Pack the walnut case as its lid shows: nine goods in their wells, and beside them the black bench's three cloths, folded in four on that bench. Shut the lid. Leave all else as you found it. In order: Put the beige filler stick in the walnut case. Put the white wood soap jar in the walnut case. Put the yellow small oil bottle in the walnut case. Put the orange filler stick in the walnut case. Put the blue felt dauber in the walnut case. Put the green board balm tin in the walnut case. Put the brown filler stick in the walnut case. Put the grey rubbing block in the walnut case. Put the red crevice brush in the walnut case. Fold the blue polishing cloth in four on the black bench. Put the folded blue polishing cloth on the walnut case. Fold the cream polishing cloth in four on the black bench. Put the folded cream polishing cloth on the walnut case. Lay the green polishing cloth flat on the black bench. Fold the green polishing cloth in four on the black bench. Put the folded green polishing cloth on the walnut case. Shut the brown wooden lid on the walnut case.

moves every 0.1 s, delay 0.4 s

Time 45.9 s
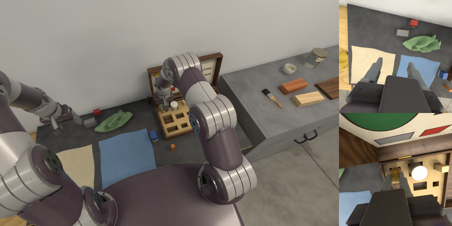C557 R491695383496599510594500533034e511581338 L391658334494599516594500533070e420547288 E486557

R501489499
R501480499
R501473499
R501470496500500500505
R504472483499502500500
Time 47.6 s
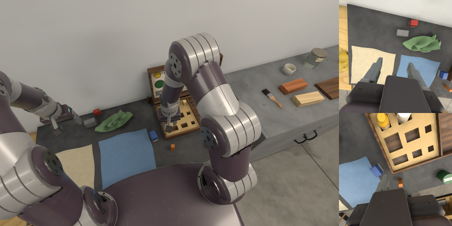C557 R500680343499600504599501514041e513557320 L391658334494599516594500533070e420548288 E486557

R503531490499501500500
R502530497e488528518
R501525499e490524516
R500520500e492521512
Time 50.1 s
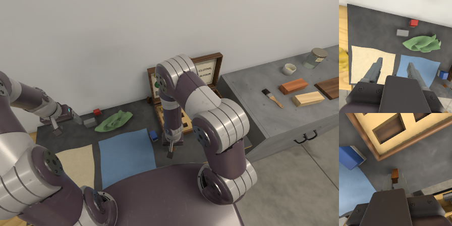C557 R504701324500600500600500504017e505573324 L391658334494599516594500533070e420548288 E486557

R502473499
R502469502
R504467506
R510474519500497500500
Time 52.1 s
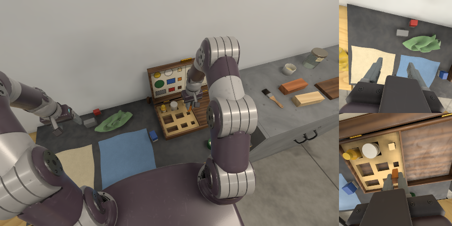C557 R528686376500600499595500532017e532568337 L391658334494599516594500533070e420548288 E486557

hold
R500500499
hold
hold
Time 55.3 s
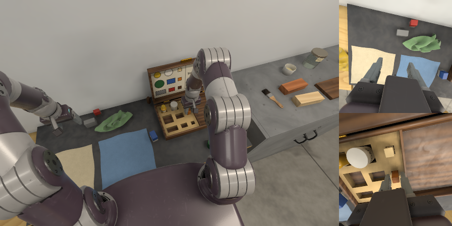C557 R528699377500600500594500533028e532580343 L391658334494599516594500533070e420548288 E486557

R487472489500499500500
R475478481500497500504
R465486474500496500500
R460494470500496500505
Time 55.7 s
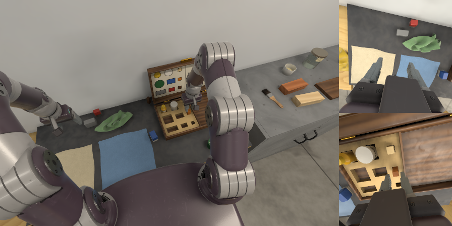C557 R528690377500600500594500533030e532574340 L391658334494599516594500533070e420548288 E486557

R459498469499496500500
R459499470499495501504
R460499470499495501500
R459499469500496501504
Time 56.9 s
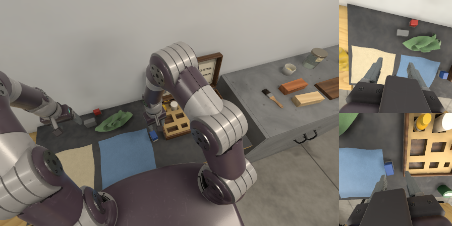C557 R481685343501600500587499548052e500564319 L391658334494599516594500533070e420548288 E486557

R501521500
R500517499
R501510499
hold
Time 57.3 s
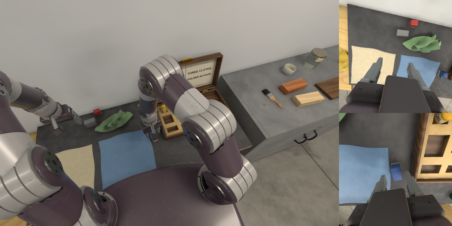C557 R479696341501600499587500549052e496572321 L391658334494599516594500533070e420548288 E486557

hold
hold
R501499499500500500495
hold
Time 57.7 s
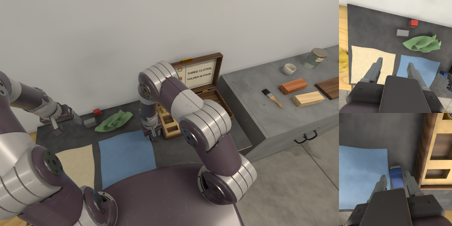C557 R479703341500600500587500549052e494578324 L391658334494599516594500533070e421548288 E486557

R501499499500500500495
hold
R501500500501500500495
hold
R501499499500499501495
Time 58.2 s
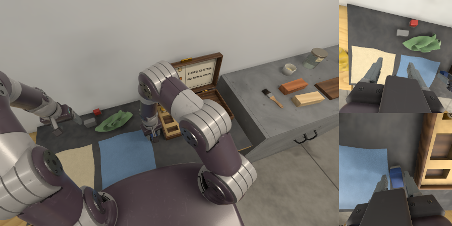C557 R478703341500600500587500549042e494578324 L391658334494599516594500533070e420548288 E486557

hold
R501499500500500500495
hold
R501499499500500500495
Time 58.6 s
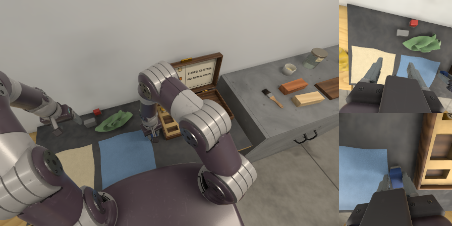C557 R478703341500600500587500549032e494578324 L391658334494599516594500533070e420548288 E486557

hold
hold
hold
R501490499
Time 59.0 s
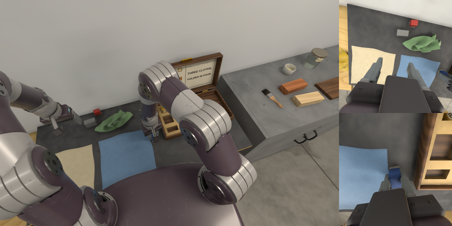C557 R478703341500600500587500549029e494578324 L391658334494599516594500533070e420548288 E486557

R501480499
R501473499
R502470500
R506466503
R509466506500499500500
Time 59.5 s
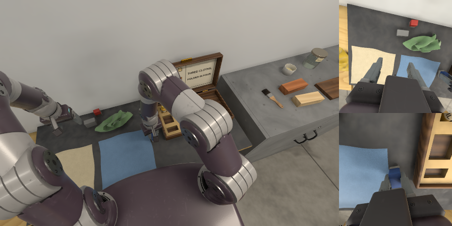C557 R478700341500600500587500549029e494577323 L391658334494599516594500533070e420548288 E486557

R511476508500493500500
R512488508500486499500
R512495510500483499500
R513497512500482500500
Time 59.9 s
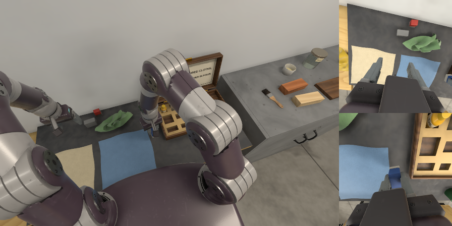C557 R480686342499600500587500550029e498566320 L391658334494599516594500533070e420548288 E486557

R515498512500482500500
R517498512500483499500
R517499513501483499500
R517499514501482500500
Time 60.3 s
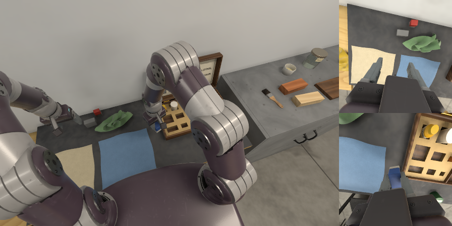C557 R484682346500600500575500566029e503561319 L391658334494599516594500533070e420548288 E486557

R517499514500483500500
R517499514500483500500
R517499514501482499500
R517499513501482499500
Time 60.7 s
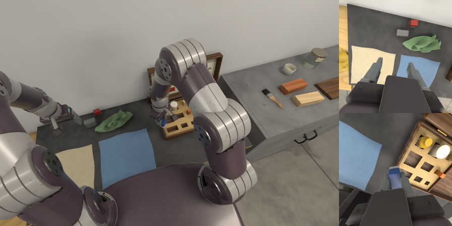C557 R491681352500600500554500584029e508562323 L391658334494599516594500533070e420548288 E486557

R517499513500483500500
R517499513500483500500
R517499514501483500500
R517499513501483499500
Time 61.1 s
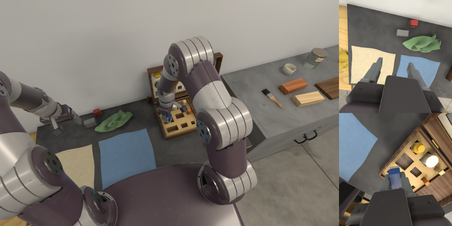C557 R498681359500600500527500596029e514563327 L391658334494599516594500533070e420548288 E486557

R516499513500482499500
R515499512500482500500
R513500511501483500500
R512502509501484500500
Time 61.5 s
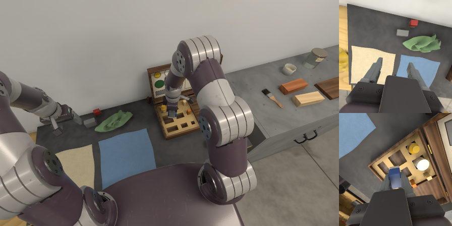C557 R505681365500600500501500600029e518564330 L391658334494599516594500533070e420548288 E486557

R513508509500487500500
R512514510500491500500
R508520506
R503523502
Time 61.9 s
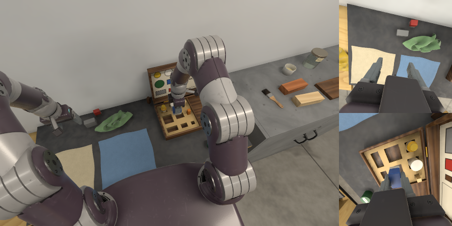C557 R510682370500600500478500598029e521565332 L391658334494599516594500533070e420548288 E486557

R501521500
R500516499
R500508499
hold
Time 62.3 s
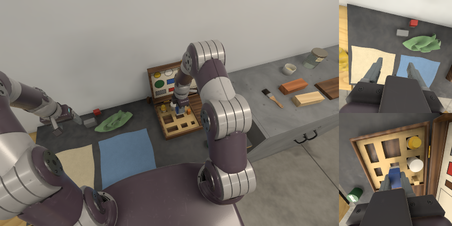C557 R514689373500600499467501594029e523570336 L391658334494599516594500533070e420548288 E486557

hold
R502500499
R503501499
R502501499
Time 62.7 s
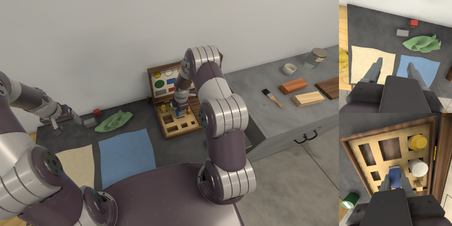C557 R514695373500600499467500595029e523576339 L391658334494599516594500533070e420548288 E486557

R501501499
R501501499
R501501499
R500502499
R500503499
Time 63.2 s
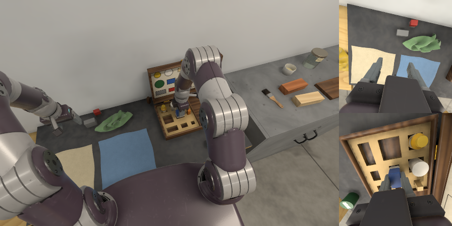C557 R515696373500600500467500595029e523577339 L391658334494599516594500533070e420548288 E486557

R500504499
R501505499
R501506499
R501505500
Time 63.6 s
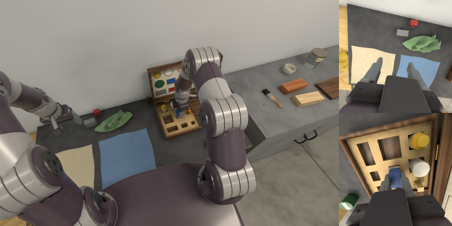C557 R515697373500600500467500595029e523578340 L391658334494599516594500533070e420548288 E486557

R500504500
R500503499
hold
hold
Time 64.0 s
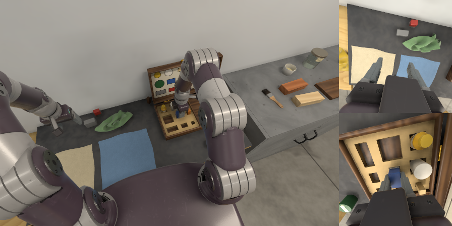C557 R515699373500600499467501595029e523580341 L391658334494599516594500533070e420548288 E486557

hold
R501499499500499500515
R501499499500499500510
hold
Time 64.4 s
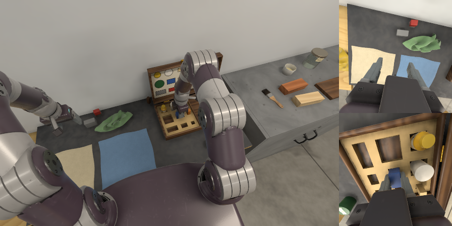C557 R515701373500600500467500595029e523581341 L391658334494599516594500533070e420548288 E486557

hold
hold
R500499499500500500505
hold
hold
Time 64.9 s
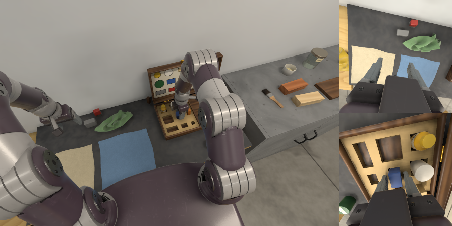C557 R515701373500600500467500594044e523581341 L391658334494599516594500533070e420548288 E486557

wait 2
R501490499
R501480499
R501473499
R502470497500501500504
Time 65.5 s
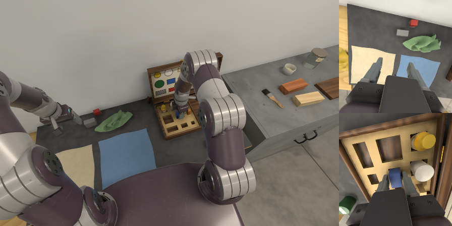C557 R515701373500600499467500594039e523581341 L391658334494599516594500533070e420548288 E486557

R510471489
R519474479500502500506
R528483471500503500500
R534493465499504500507
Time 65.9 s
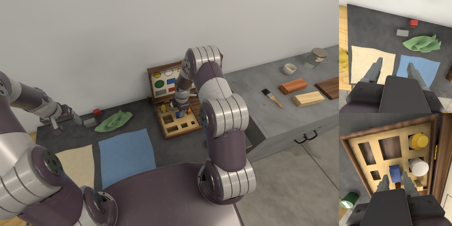C557 R515692373500600500467500594041e524572337 L391658334494599516594500533070e420548288 E486557

R535498463499504500500
R536499463499504499506
R536499462499504499500e522489492 Le500501501
R535499462500504499506
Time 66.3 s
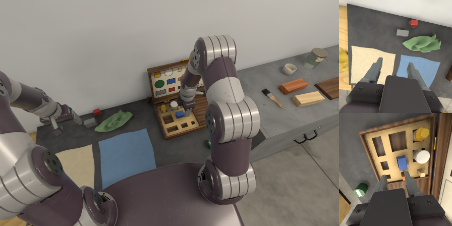C557 R524683364499600501470499595056e531562330 L391658334494599516594500533070e420548288 E486557

R536499462500504499500
R536500463499504500506
R533506466499504500500
R530514469499504499500
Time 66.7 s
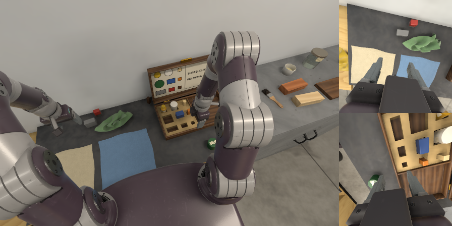C557 R539682348500600500476500597068e541557326 L391658334494599516594500533070e420548288 E486557

R519525480e523521514 Le500501500
R508532492500501500500e515530523
R502531499e509530522
R500526499e503516510 Le498497502
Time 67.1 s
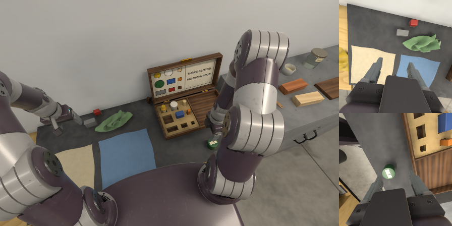C557 R553684334500600500482500598074e553558323 L391658334494599516594500533070e420548288 E486557

R500521499
R499517498
R499510498e503511512 Le500502500
hold
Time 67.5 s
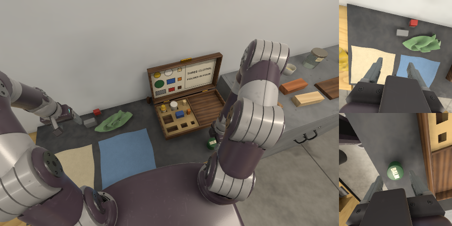C557 R557695330500600500484500599074e557567330 L391658334494599516594500533070e420548288 E486557

hold
hold
R500499499500500500494
hold
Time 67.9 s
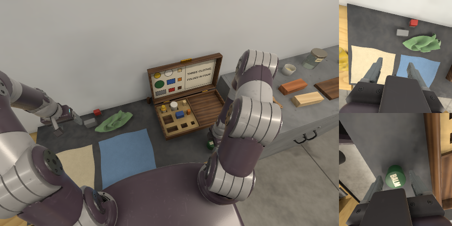C557 R557703330500600500484500599074e558575334 L391659334494599516594500533070e420548289 E486557

R500499499500500500494
hold
R500500499500500500494
hold
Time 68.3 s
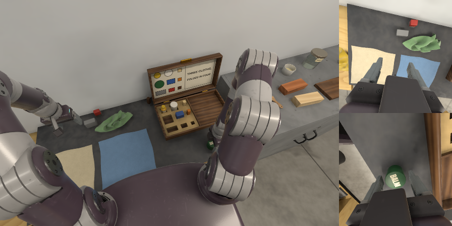C557 R557703330500600500484500599068e558575334 L391659334494599516594500533070e420548289 E486557

R500499499500500500494
hold
R501499499501500500494
hold
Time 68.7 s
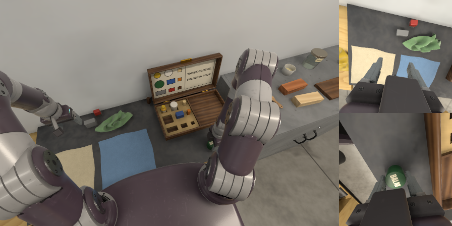C557 R557703330500600500484500599056e558575334 L391659334494599516594501533070e420548289 E486557

R500499499500500500500
hold
hold
R500490499
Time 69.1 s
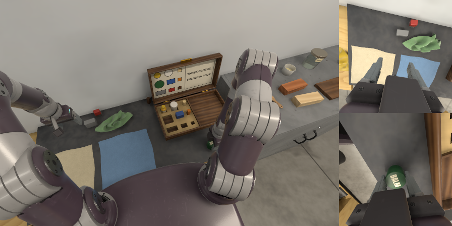C557 R557703330500600500484500599051e558575334 L391659334494599516594500533070e420548288 E486557

R500480499
R500475498
R499472498
R498467500
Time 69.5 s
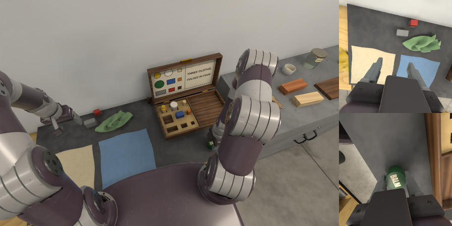C557 R557703330500600500484500599051e558575334 L391659334494599516594500533070e420548288 E486557

R495464503
R482472510499499500500
R469482519500498500500e469486493
R461491524500497500500e466496500
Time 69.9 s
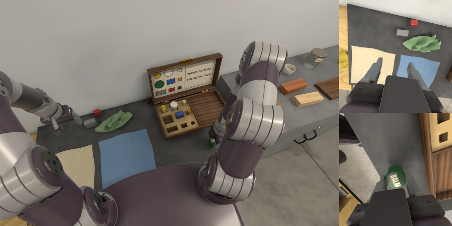C557 R557693330500600500484500599051e557565329 L391659334494599516594501533070e420548289 E486557

R458497525500497500500e467502506
R457499526500497501500e469504509
R457500526e471506509
R457501526500498501500e472508508
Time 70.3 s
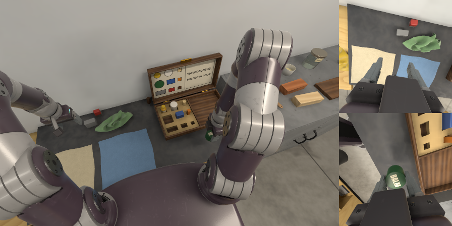C557 R547680336500600500482500598051e543554323 L391658334494599516594501533070e420548288 E486557

R457501526500497501500 Le498499502
R457500527501497501500
R457500527501498501500
R458501526501498501500
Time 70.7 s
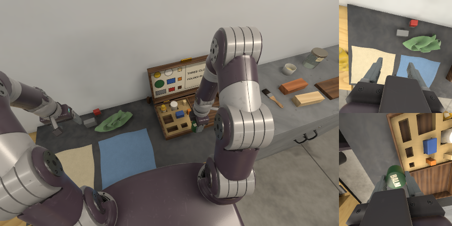C557 R530680347501600499478501598051e531556326 L391658334494599516594501533070e420548288 E486557

R460502525501497501500
R467510520
R476518515500499501500
R487523508
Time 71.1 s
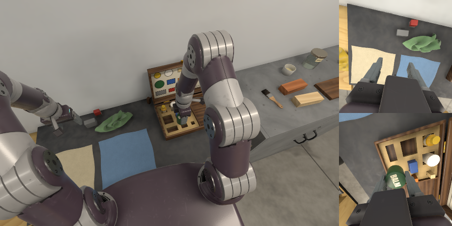C557 R511682359501600499475501597051e519562329 L391659334494599516594501533070e420548288 E486557

R496523503
R500520500
R501516499
R500509499
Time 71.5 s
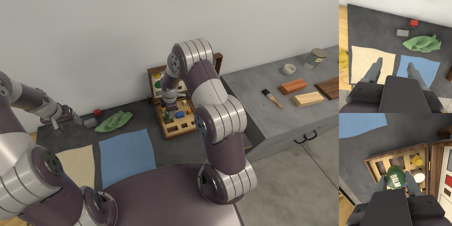C557 R499687367501600499472501596051e513570334 L391659334494599516594500533070e420548288 E486557

hold
hold
hold
R501500500
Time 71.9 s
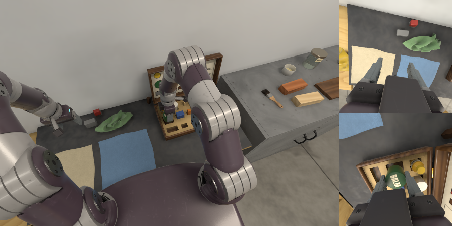C557 R498695367500600499472501596051e512575336 L391659334494599516594500533070e420548288 E486557

R501501500
R501502500
R501502499
R501501499
R501501499
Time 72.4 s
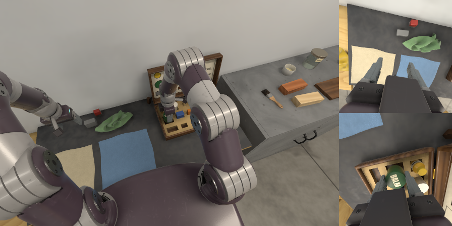C557 R498696367500600500472500596051e512576336 L391659334494599516594500533070e420548288 E486557

R501502499
R500503499
R500504499
R501505500
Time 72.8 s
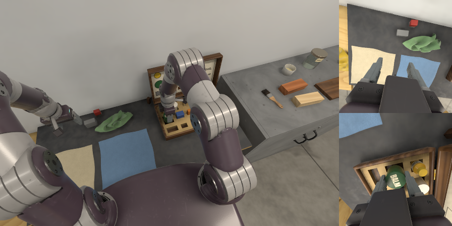C557 R498697367500600500472500596051e511577337 L391659334494599516594500533070e420548288 E486557

R501505500
R501505499
R501504499
R500502499
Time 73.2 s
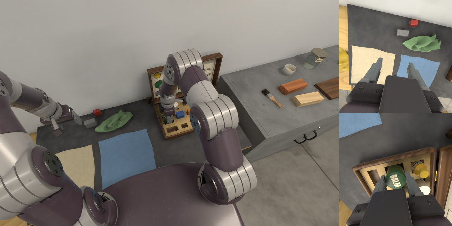C557 R498699367500600500472501596051e511579337 L391659334494599516594500533070e420548288 E486557

hold
hold
hold
R501499500500500500514
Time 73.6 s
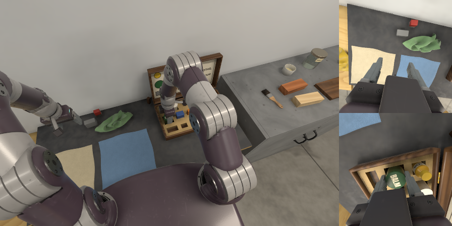C557 R498701367500600499472501596051e511581338 L391659334494599516594500533070e420548288 E486557

R501499500500500500510
R501499499
hold
hold
hold
